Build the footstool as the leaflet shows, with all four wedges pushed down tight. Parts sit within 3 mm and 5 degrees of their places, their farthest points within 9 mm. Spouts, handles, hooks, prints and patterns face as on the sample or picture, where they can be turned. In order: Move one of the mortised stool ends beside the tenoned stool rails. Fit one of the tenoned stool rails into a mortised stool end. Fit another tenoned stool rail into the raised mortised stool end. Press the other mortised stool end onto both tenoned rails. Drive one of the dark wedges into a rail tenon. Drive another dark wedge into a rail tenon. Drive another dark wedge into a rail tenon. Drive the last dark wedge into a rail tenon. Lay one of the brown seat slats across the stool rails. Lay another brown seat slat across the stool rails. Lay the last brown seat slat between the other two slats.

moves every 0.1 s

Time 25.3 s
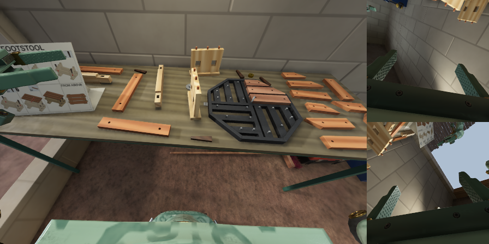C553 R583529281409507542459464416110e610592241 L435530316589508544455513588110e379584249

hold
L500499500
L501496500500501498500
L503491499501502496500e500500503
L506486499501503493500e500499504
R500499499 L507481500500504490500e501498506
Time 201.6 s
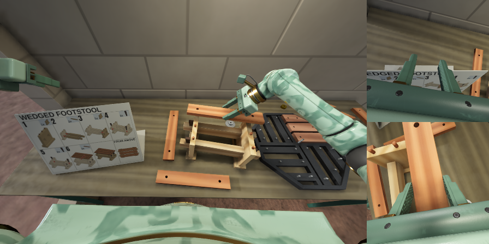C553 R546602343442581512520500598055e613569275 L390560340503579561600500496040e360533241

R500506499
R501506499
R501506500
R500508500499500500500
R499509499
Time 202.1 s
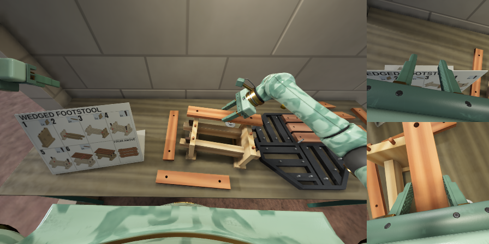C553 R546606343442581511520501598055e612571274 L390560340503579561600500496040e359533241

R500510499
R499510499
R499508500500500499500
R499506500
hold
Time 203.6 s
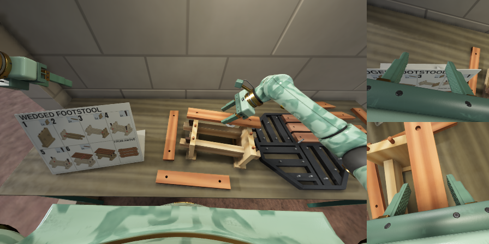C553 R546606343442581511520501598068e612571274 L399560340503581559600499496076e360533246

R501484500 L547500505496501500500
R500490500 L551501505496501500500
R500494500 L553500505496500500500
L553500504495500500500
L553500504495501500500e524489548
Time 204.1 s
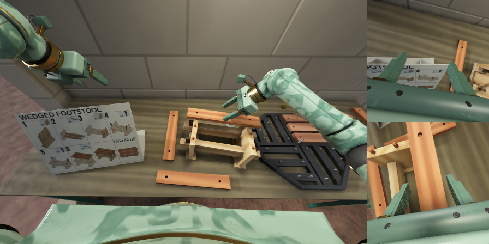C553 R546602343442581511520501598068e613569275 L426561342503585552600500495076e367532269

L553500505496501500500e528487546
L552500504496500500500
L551503503495500500500
L545511504496501500500
L539521503497501500500
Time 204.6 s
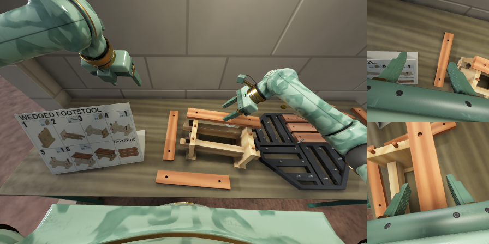C553 R546602343442581511520501598068e613569275 L453565345502589545600500494076e384526292

L530533502498500499500
L523542501498500499500
L519548501
L518549501499501500500
L518550501
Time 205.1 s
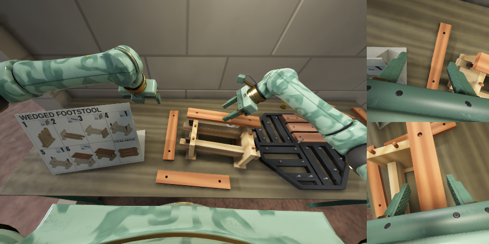C553 R546602343442581511520501598068e613569275 L465589345502591541600500494076e394537301

L518549501499500499500
L517549501499500499500
L517549501499500500500
L518550501499501500500
L518549502499501500500
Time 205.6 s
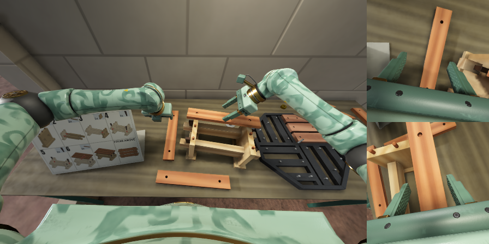C553 R546602343442581511520501598068e613569275 L475616346503592539600500494076e404553304

L517549502499500500500
L516548501499500499500
L513543501499500499500
L508535502
L504524502
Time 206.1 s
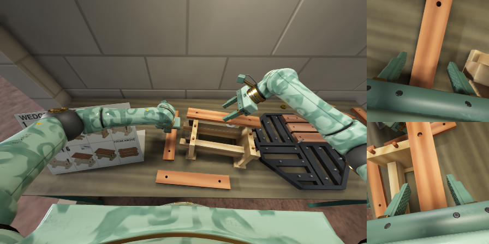C553 R546602343442581511520501598068e613569275 L483639347503593537600500494076e415567303

L501514501
hold
L499501500
hold
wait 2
L500502500
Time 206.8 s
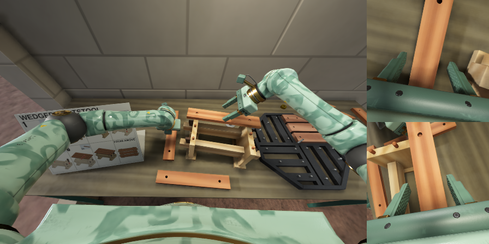C553 R546602343442581511520501598068e613569275 L483641347503593537600499494076e416569302

L500506500
L500511501
L499515502500500501500
L499515502
L500512500
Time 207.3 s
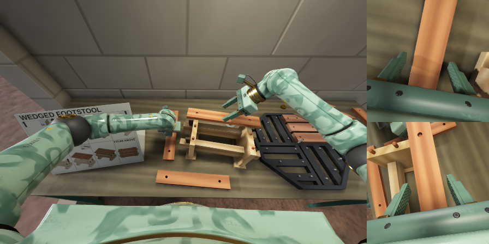C553 R546602343442581511520501598068e613569275 L483647348502593537600500494076e418572301

L500508500
L500504500
hold
L500500500
L500500500500500500460
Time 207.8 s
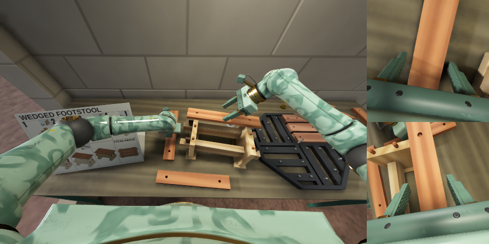C553 R546602343442581511520501598068e613569275 L483650348502593537600500494076e419573301

L500500500500500500460
L500499499500500500460
L500499499500500500490
L500499500500500500490
L500499500500500500490
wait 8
R503496499 L499492499
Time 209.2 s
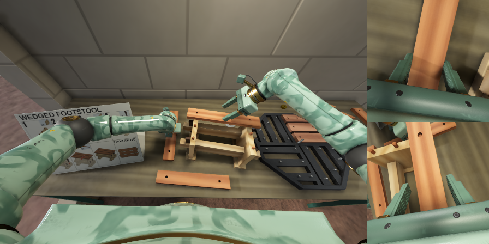C553 R546602343442581511520501598068e613569275 L483650348502593537600500494055e419573301

R508492499 L499484499500501500500
R516486499 L499472497500504500500
R523481499 L498461495500507500500e483478506
R526478499 L496453492500511500500e478472506
R524479499 L495449490499514500500
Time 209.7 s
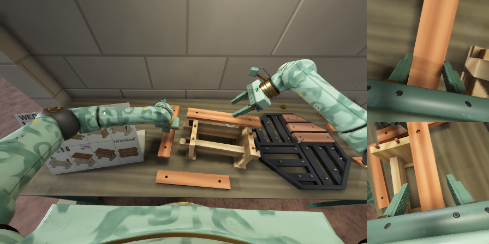C553 R555594342442581511520501598068e618564273 L482633346506593537599500484055e412564303

R518484499 L495447489499516500500
R511490499 L495447488500517500500
R505496499 L495448488500517500500
L496451488500517500500
R500500500 L500458487500517500500
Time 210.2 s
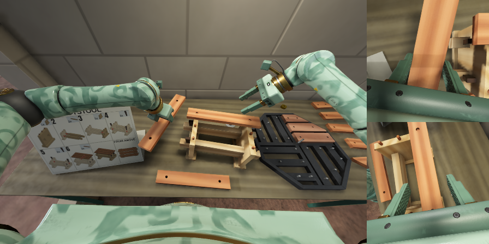C553 R560589342442581511520501598068e620561271 L479605340518593533589499454055e400549303

L505468486500517500500
L512480487500518500500
L518491486500518500500
L521497485500518500500
L521499485500518500500
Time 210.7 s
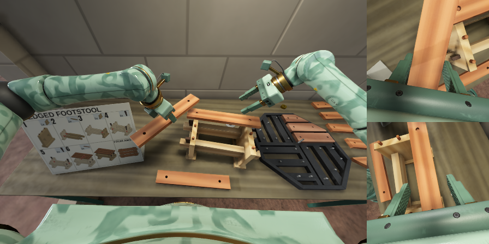C553 R560590342442581511520501598068e620561271 L486596333527593525569499427055e400546303

R500499499 L521499485500518500500
L521499485500518500500
L522499485500518500500
L523499485500518500500
L528499485500518499500
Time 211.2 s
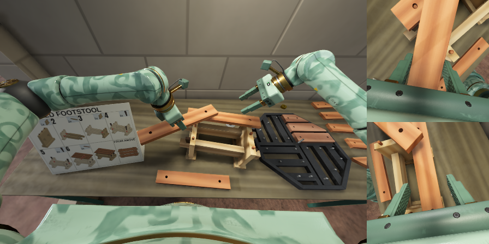C553 R561589342442581511520501598068e620560271 L498596325534593514540500408055e407547307

L533499484500518499500
L540499484500518500500
L545499485500518500500
L548499484500518500500
L548499484500518499500
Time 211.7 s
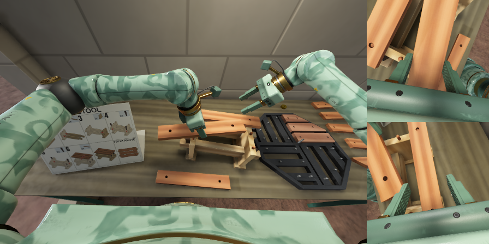C553 R560589342442581511520501598068e620560271 L520596316537593501506499400055e427549312

L545501485500517499500
L540503487500515499500
L530507490501511500500
L518511493501506500500
L508511497500503499500
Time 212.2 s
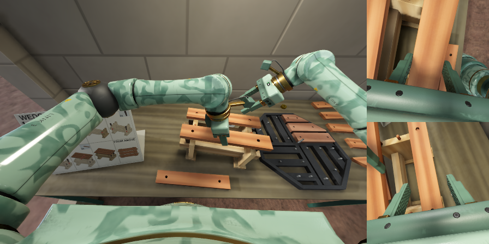C553 R560590342442581511520501598068e620560271 L538600310536593493482499402055e446552311

L502507499500501499500
L499503500
L499501500
hold
hold
L500500499
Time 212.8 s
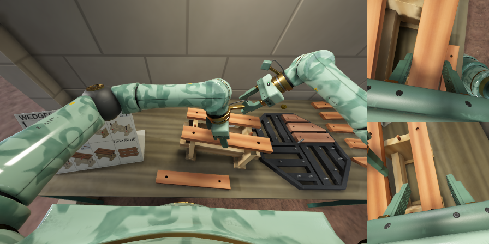C553 R561589342442581511520501598068e620560271 L539602309537593492481499402055e447554311

L500502499
L500504500
L499506500
L499507499
L500508499
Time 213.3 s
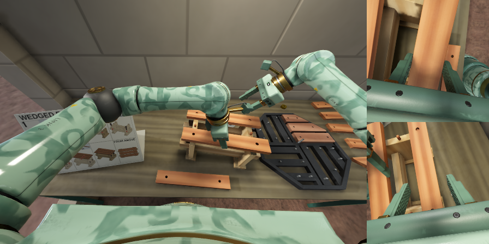C553 R561589342442581511520501598068e620560271 L539605309537593492481499402055e447556310

L500508500
L500508500
L500509499
L500510499
L500508499
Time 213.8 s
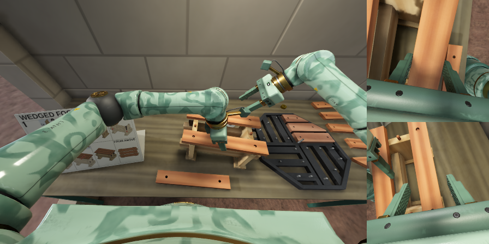C553 R561589342442581511520501598068e620561271 L539609309537592492481499402055e447559309

L500506500
hold
hold
hold
L500505500500500501513
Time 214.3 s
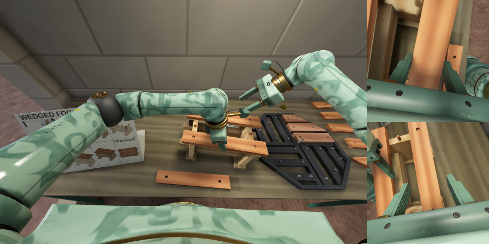C553 R561589342442581511520501598068e620561272 L539610310537592492481499402058e447559309

hold
hold
L500499499
L499496499
L499490499
